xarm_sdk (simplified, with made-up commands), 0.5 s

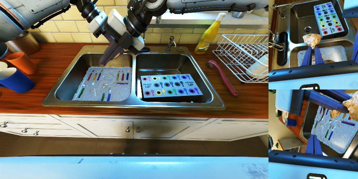R 463 127 270, 2 70 -71, 14 -71 -70, 1. L 594 64 246, -1 -57 -82, -100 2 0, 11. Base. Head 0 52. Camera 145 0 489, 61 0 -79, 0 -100 0
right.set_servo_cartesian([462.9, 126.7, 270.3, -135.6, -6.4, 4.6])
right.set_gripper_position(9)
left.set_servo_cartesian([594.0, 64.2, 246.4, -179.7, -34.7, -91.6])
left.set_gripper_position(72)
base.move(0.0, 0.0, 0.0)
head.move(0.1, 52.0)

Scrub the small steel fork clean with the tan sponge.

right.set_servo_cartesian([462.7, 126.5, 270.4, -135.6, -6.5, 4.6])
right.set_gripper_position(0)
left.set_servo_cartesian([525.5, 80.6, 262.8, -180.1, -35.0, -91.5])
left.set_gripper_position(51)
